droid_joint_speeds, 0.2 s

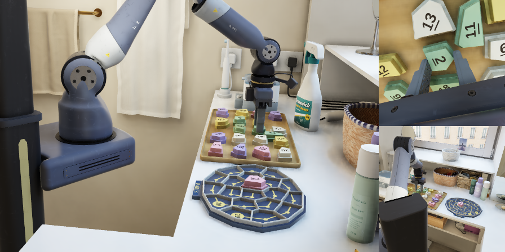R joints 37 44 79 0 56 10, 455 -301 33, 1 0 -100, -74 -67 0, 37. Torso joints 480. Base. Camera -629 -1000 414, 71 64 -29, 68 -74 4

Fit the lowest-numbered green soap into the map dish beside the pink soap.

[0.01, -0.05, 0.00, 0.00, 0.06, -0.01, 0.71, 0.000, 0.000, 0.000, 0.00]
